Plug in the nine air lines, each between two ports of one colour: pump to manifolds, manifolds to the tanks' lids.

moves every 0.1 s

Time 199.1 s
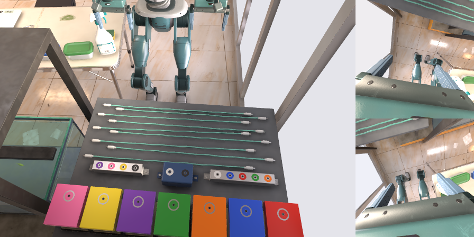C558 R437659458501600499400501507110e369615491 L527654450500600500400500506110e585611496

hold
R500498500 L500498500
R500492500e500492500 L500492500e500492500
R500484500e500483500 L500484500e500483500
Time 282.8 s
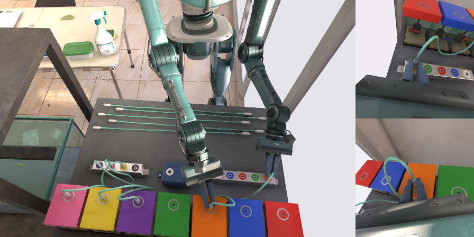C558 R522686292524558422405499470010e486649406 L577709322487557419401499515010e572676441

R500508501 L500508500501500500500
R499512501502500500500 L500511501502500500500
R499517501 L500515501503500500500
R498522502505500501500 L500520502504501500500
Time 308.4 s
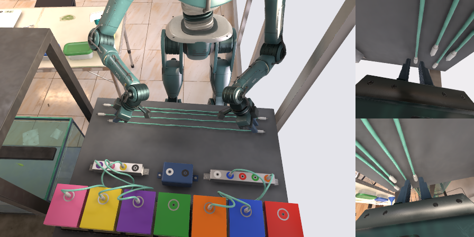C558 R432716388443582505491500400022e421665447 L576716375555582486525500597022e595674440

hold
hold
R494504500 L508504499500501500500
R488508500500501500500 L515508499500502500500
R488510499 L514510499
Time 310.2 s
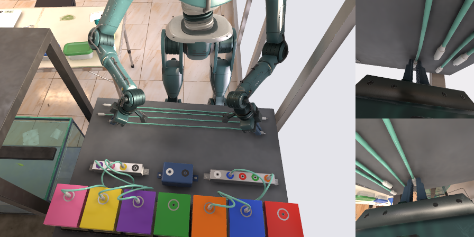C558 R427722387443582506490500401010e421664448 L581722373555582485526500597009e597674441

R503484497497502495500 L498484498496496505500
R505470491495504492500 L496473495494493508500
R507462480494505490500 L494469490493490511500
R509462468493506488500e505498483 L492472483492488512500
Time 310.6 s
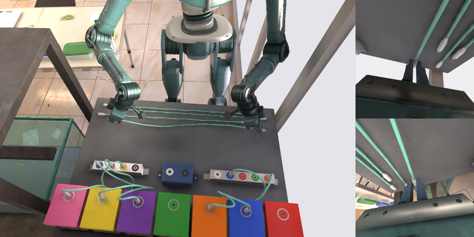C558 R429711383452588503485495401010e419663447 L580713371548586483517510598009e598674441

R510468460493506488500 L492477477492488513500
R512471456493506488500 L492480475491488513500
R515472455492506488500 L493482473491488513500
R521473457491506487500 L492482472491488513500
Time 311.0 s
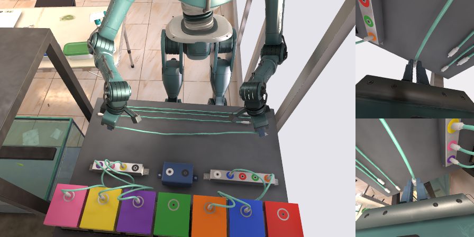C558 R435698366469595498475489404010e425662435 L576704361535592479496523597010e594673436

R528475460491506486500 L492482472491489513500
R537478464491506486500 L492482473491489513500
R543482470492507487500 L493482473491488513500
R548485475492507487500 L494482473491488513500
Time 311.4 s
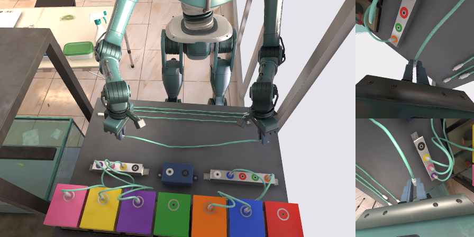C558 R450689351487598488463484408010e434661424 L573696349522594472475533591010e589670430

R551487478492506487500 L495483474491488513500
R552488481492506488500 L497484475491488512500
R552489482492506488500 L498483476491489512500
R553489482492506488500 L499483476491489513500e489495492
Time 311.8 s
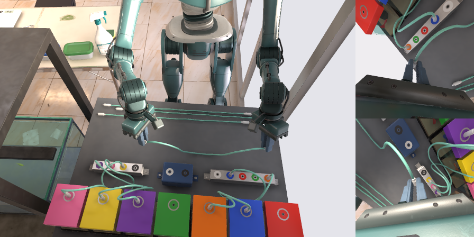C558 R472684343503597478452482414010e446662419 L572689338510592463453538580010e585668426

R552489482493505488500 L499484476491489513500
R552488481493505488500 L500485477491488513500
R552488481492506487500 L501484477491488513500
R552488482492506487500e533501496 L502484477491488513500
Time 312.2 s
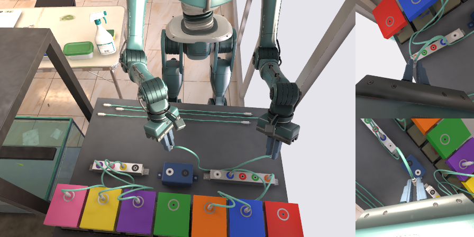C558 R494680335518593467442483420010e459662416 L572682328501588452434536565010e582666423

R552489482492506487500 L502485477491488513500
R553492483492506487500 L501486476491488513500
R553496484492506487500 L501487475491488513500
R553502486492506487500 L501488474491489512500
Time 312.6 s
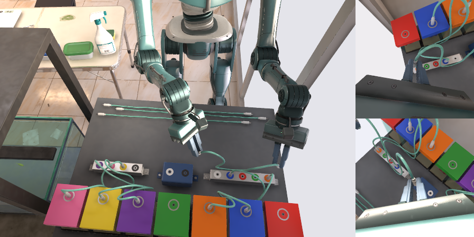C558 R516676328531584455432487428010e472662415 L573677318494580441417529548010e579664419

R553508488492506487500 L502489472491489512500
R551515490492506487500 L502491471491488513500
R549520492492506487500 L501492469491488513500
R546526495492506488500e516505512 L501494467491488513500
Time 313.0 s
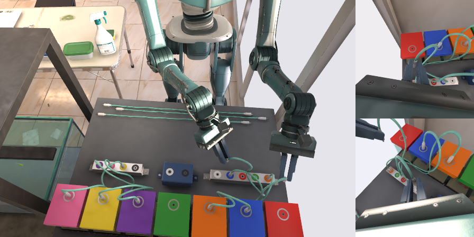C558 R538682324541572444424493435010e484664420 L574673306491571430406518530010e576660415

R543531498493506488500e507504509 L501495465491488513500
R536536499494505490500e505503506 L500501464491489512500
R529541500495504492500e509502506 L500509464492489512500
R520539501496502494500e506500502 L501516472494492509500
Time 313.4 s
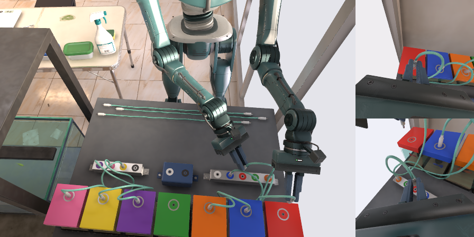C558 R554696324546560435419499441010e487665423 L574673291492560420401503512010e574653409

R509532501498501497500e500498498 L500520486496496504500
R500522500 L500518497
R498513500 L500512501500500500500
R498507501 L501505500
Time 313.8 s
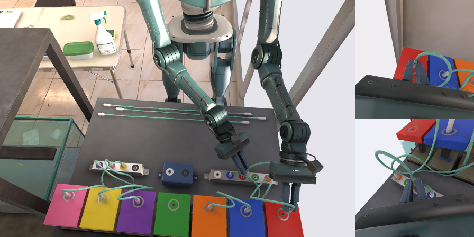C558 R557704324548557433419500442010e488664422 L574680288493557418400500508010e575651408

R498504500
hold
R498503500
hold
R497506501 L499502500
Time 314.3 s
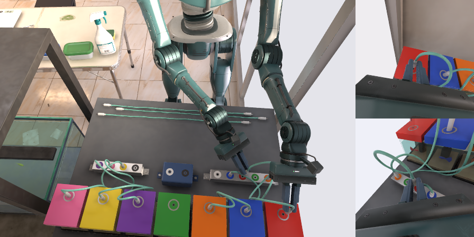C558 R557705324548557433419500442010e488664422 L574680287493557418400500509010e575651408

R496511500 L499506499
R495514500 L499508499500500501500
R497513500 L500508499
R498511501 L500507500
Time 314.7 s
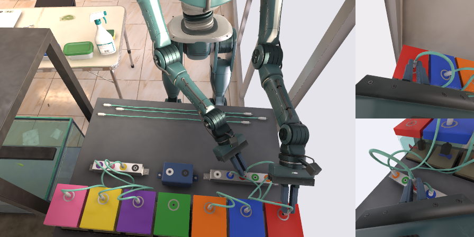C558 R556708324548556433419500442010e488664422 L574683287493557418400499509010e575651407

R498509501 L500506500
R497511501502501501500 L500508500501500500500
R497514501 L499510500502500500500
R496517502503500502500 L500514501503500500500
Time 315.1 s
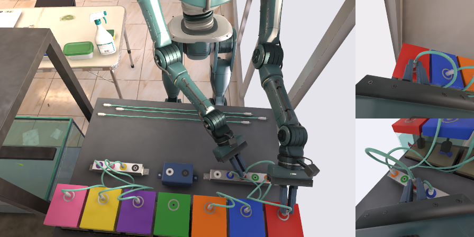C558 R556710324547556432418500443010e489663422 L574685287493557418400499509010e576650407

R495521502504500503500 L499519501
R494526503506500503500 L499524502505500500500
R492532504507501504500 L499530502507501500500
R491537504508501505500 L499534503508501500500
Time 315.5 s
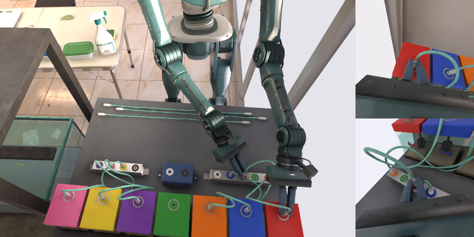C558 R556711324548555432418499442010e489662421 L574687287493557418400499508010e576648406

R489540505510501506500 L499536504509501500500
R489540505 L498538504
L499538504510501500500
hold
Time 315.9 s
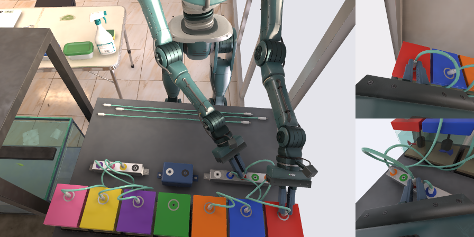C558 R556712324548556432418499442010e490661420 L574687287493557418400499509010e577647405

hold
R491534504509500505500 L499533503508501500500
R493524503507500504500 L499522502506500500500
R496514501505500502500 L500511501503500500500
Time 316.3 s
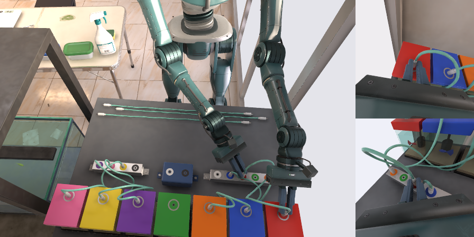C558 R556712324548556432419499442010e489662421 L574687287493557418400499509010e576649406

R499505500502500501500 L501501500501500500500
R500500499501500501500 L501496500500500500500
R500499499 L500495500
R500499499500500500500
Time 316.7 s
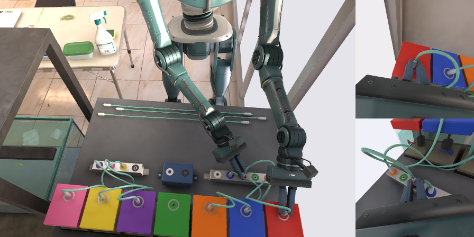C558 R556712324547557433419499442010e488664422 L574687287492557418400499509010e576651407

hold
hold
L500499501500500500500
hold
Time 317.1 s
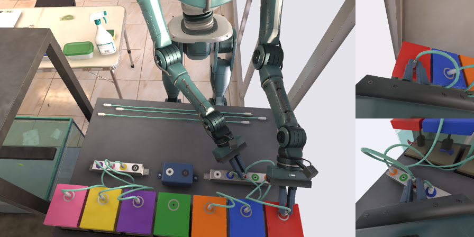C558 R556712324547557433419499442010e489663422 L574687287492557419400499509010e576650407

hold
hold
L500500500
hold
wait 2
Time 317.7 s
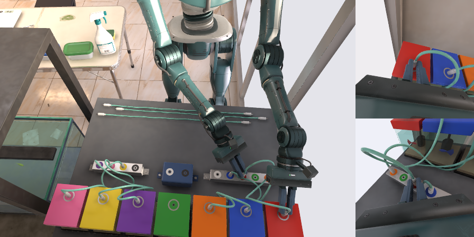C558 R556712324547557433419499442010e489663422 L574687287492558419400499509010e576650407

R500499499500500499512 L500500500500500500512
hold
hold
hold
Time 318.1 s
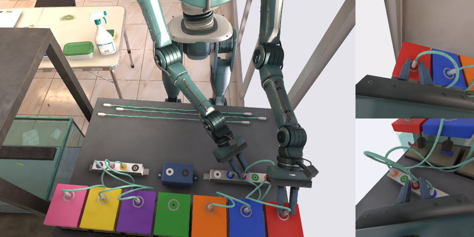C558 R556711324548556433419500442022e489663421 L574687287492557418400499509022e576650407

R498502503 L500498503
R493494510 L501489514499501498500
R488484517501500502500 L501482525500503496500
R487468519503498505500 L499482533504507492500
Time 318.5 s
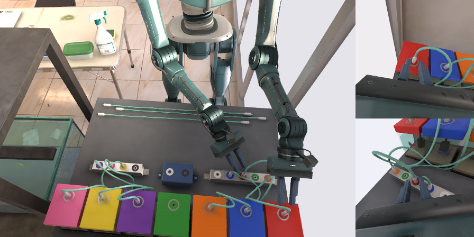C558 R553706328547558433419499442022e485667426 L574682294492558419401503512022e575656412

R489455516504496507500 L497484536507510489500
R490451513506495509500 L496489535508512487500
R486455513507495512500 L495491533508513486500
R478465516508493514500 L495493532508513486500
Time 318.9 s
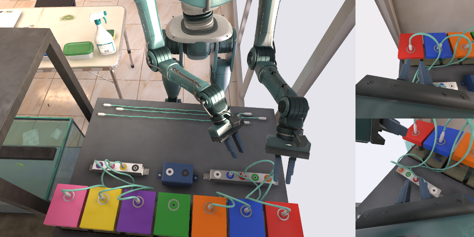C558 R547687334542569442424493436022e480668425 L572676309491568427406519529022e576663419

R469478518508492515500 L495495531509513486500
R462492519509492515500 L495498530509513486500
R458502519509493515500 L494501529509513486500
R456508520509493516500 L494504529508513486500
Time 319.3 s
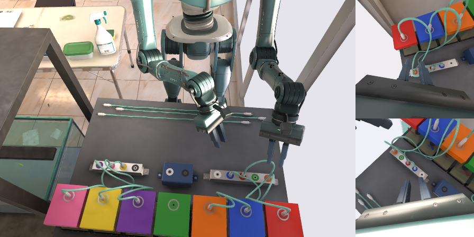C558 R531684342531583454433485427022e471667421 L569676321493578438418531549022e579666422

R455510520509492516500 L494506528508513486500
R454511520510492516500 L494509527509512486500
R454511520510493515500 L494510526509512486500
R455510519509493515500 L494512526508512487500
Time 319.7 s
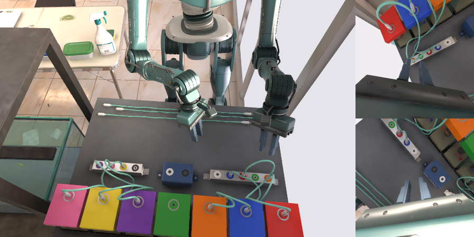C558 R512688350516593468445482418022e461666420 L567679333499586449436539566022e582668425

R454510519509492515500 L494515525508513487500e503505508
R453509520509492516500 L494517524508513487500
R453509520510493516500 L492518524508512486500
R453510521509493515500 L493519524508512486500
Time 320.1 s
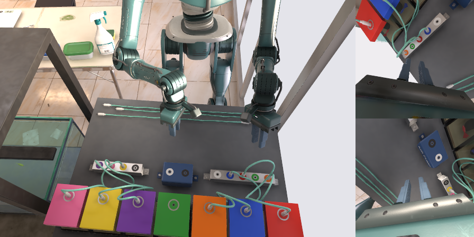C558 R495691357499598480457481412022e449665421 L564685342506590457455541579022e583670429

R452511522509493515500 L494520524508512487500
R450512524509493514500 L495520525508512487500
R451513525508494513500 L496519525508512487500
R452515527507495512500 L497519526508513486500
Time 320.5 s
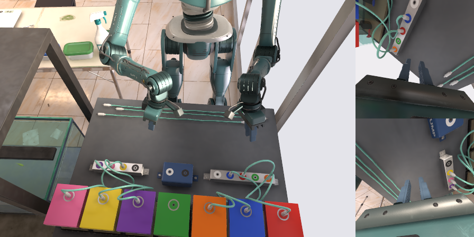C558 R471697367479597491471485405022e437663426 L562694353519592467481537591022e586672432

R453516527506495511500 L498519527509513486500
R453516527506495510500 L499519528509512487500
R453516527506496509500 L500519528508512487500
R453516528506496509500 L502518529508512486500
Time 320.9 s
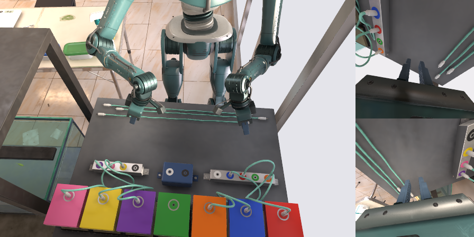C558 R451703378466594497479489403022e423660435 L561702365531591473504527596022e589674436

R454515528506495510500 L502518531508512486500
R453515527506495510500 L503518531508513487500
R454516527506495509500 L503518530508513487500
R455516526505496509500 L503518529508512487500
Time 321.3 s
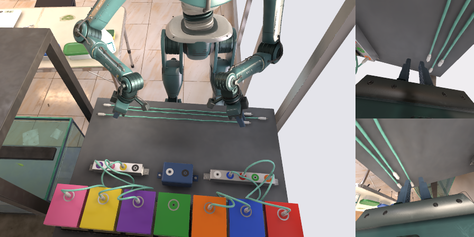C558 R434709388454589501487495401022e411655445 L562709377543587476524514596022e592675441

R459516524505496509500 L502518526507511487500
R469515517505496508500 L502516518506509490500
R481513511504497506500 L502513510504506494500
R490508506502499504500 L501508505502503497500
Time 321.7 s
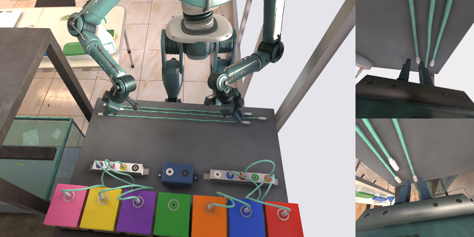C558 R420715396444583504493500400022e406650451 L563715385552582477538502593022e594676444

R496504503 L500504502501501498500
hold
hold
L500500500
hold
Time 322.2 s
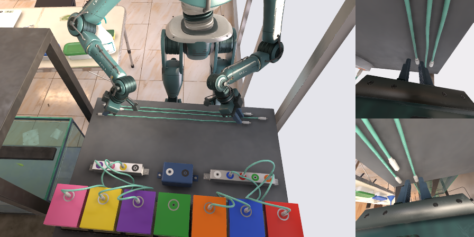C558 R419716396443582504493500400022e406651451 L563717385553582478539500592022e593676444

Re502504503
Re506510507
R500500500e509514511
R500500500500499500500e512516512
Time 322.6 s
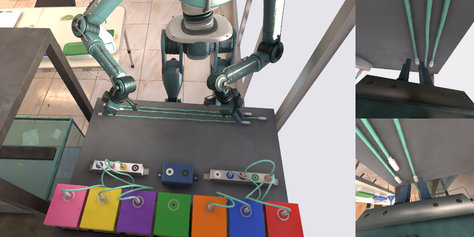C558 R419716396443582504493500400022e408654454 L563717385553582478539500592022e594676444

Re513516513
R500500500
hold
hold
hold
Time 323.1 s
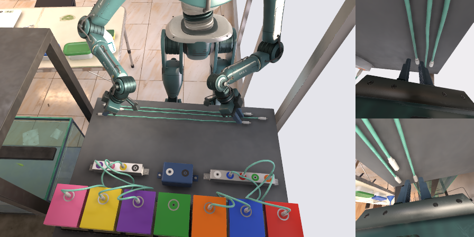C558 R419716396443582504493500400022e411658457 L563717385553582478539500592022e594676444

R492504500499501501500 L510504499500501500500
R484508500499502501500e499500504 L518508498
R485511499 L516510498
R492511497 L508510498
